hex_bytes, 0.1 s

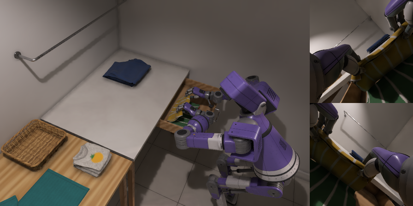R 306 1208 1361, -66 68 32, -67 -73 16, 0, tips 15 39 125, 20 54 127, 4 53 126, -12 47 122. L 235 1209 1210, -67 68 31, 55 73 -41, 0, tips 15 -38 125, 22 -51 126, 4 -51 127, -13 -47 122. Base. Camera 2032, 4 69 72, 100 -5 0

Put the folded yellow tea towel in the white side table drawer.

8067DD7FD81D7FD7FAFFF8008008008008008008008008008008008008028228007D8800806FFF800800800800800800800800800800800800800800800
